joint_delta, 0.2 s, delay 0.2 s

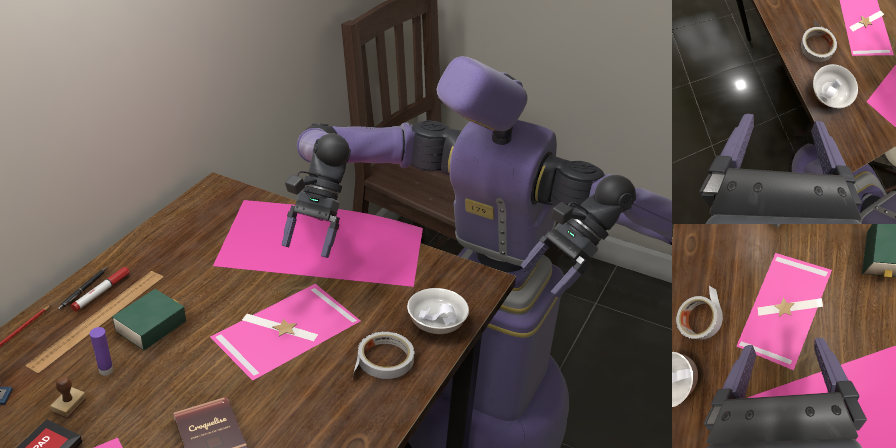R joints 115 53 -70 97 -105 83 36, 521 -198 124, 64 8 -76, 12 -99 0, 68. L joints 115 79 -61 119 -81 76 15, 416 208 148, 63 -36 -69, -50 -87 0, 68. Torso joints 101. Camera 1533 495 1044, -69 -43 -58, -52 85 -1

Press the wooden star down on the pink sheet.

done
